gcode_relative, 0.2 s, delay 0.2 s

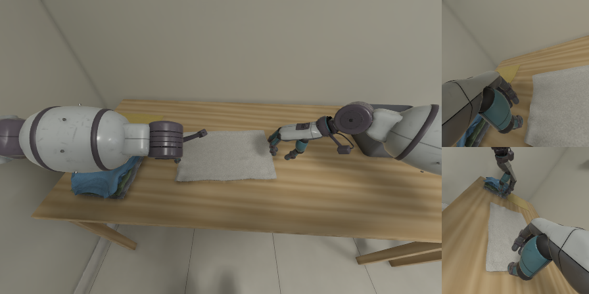R 616 -235 896, 4 9 -100, 44 89 10, 30, tips 21 33 153, 29 83 154, 6 83 154. L 610 181 897, 9 1 -100, -82 -57 -8, 30, tips 21 -33 153, 30 -83 155, 6 -84 155. Base. Head 0 49. Camera 212 0 1395, 66 0 -75, 0 -100 0

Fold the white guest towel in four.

T1 G91 G1 X10.5 Y-0.5 Z8.0 A-0.2 B0.1 C-3.4 S29.8
T2 G91 G1 X7.7 Y2.0 Z6.4 A0.2 B0.2 C-3.8 S30.9
